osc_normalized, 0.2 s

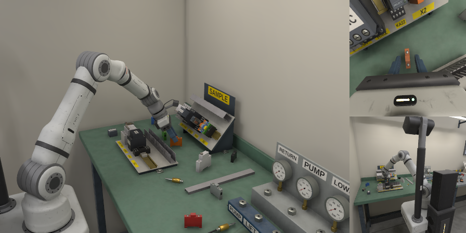R 653 265 925, 44 -19 -87, -41 -91 0, 38. Base. Camera 24 -1026 1595, 41 84 -37, 90 -44 -1

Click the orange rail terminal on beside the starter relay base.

[0.022, -0.006, -0.037, 0.000, 0.000, 0.000, 1.00, 0.000, 0.000, 0.000]
